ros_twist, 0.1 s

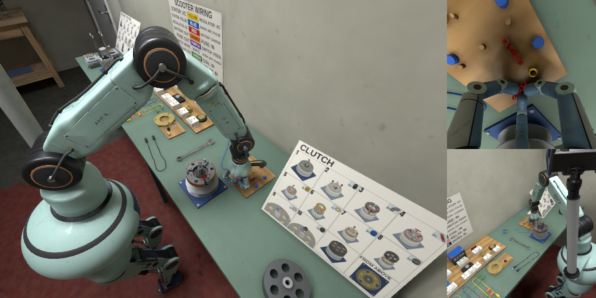R 449 -179 12, 0 0 -100, -92 -39 0, 9, tips 0 -14 132, 10 7 132, -10 7 132. Base. Camera 109 -535 736, 41 55 -73, 79 -61 -2

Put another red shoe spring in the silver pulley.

twist: {linear: {x: 0.000, y: 0.000, z: 0.000}, angular: {x: 0.00, y: 0.00, z: 0.00}}
gripper: {position: 0.000}
thumb: {thumb_x: 0.000, thumb_y: 0.000, thumb_z: 0.000}
index: {index_x: 0.000, index_y: 0.000, index_z: 0.000}
middle: {middle_x: 0.000, middle_y: 0.000, middle_z: 0.000}
cmd_vel: {linear: {x: 0.000, y: 0.000}, angular: {z: 0.00}}
